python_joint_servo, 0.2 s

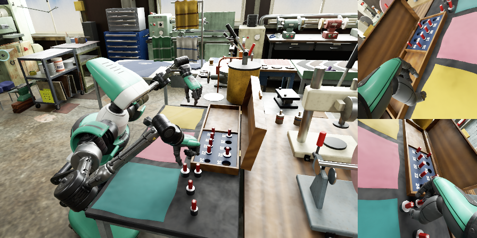R joints 131 74 -72 102 116 -85 -20, 538 -273 76, 1 0 -100, 57 82 0, 20, tips 15 23 124, 15 72 126, 6 44 74, -10 40 66, -22 39 59. L joints 137 64 -70 112 109 -84 11, 513 172 112, -1 -1 -100, -72 70 0, 25, tips 15 -19 125, 15 -75 125, 7 -44 74, -10 -40 66, -21 -39 59. Torso joints 39. Base. Camera 643 -932 606, -16 87 -47, 99 16 -3
right.servo_j([2.292, 1.289, -1.261, 1.787, 2.019, -1.487, -0.349])
right.gripper.move(0.020)
right.move_thumb(0.015, 0.023, 0.124)
right.move_index(0.015, 0.072, 0.126)
right.move_middle(0.006, 0.044, 0.074)
right.move_ring(-0.010, 0.040, 0.066)
right.move_little(-0.022, 0.039, 0.059)
left.servo_j([2.392, 1.116, -1.228, 1.948, 1.894, -1.472, 0.188])
left.gripper.move(0.025)
left.move_thumb(0.015, -0.019, 0.125)
left.move_index(0.015, -0.075, 0.125)
left.move_middle(0.007, -0.044, 0.074)
left.move_ring(-0.010, -0.040, 0.066)
left.move_little(-0.021, -0.039, 0.059)
torso.move(0.039)
base.move(0.000, 0.000, 0.000)

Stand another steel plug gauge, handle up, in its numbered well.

right.servo_j([2.272, 1.305, -1.265, 1.804, 2.015, -1.467, -0.358])
right.gripper.move(0.021)
right.move_thumb(0.015, 0.022, 0.124)
right.move_little(-0.022, 0.039, 0.060)
left.move_index(0.015, -0.074, 0.125)
left.move_ring(-0.010, -0.040, 0.065)
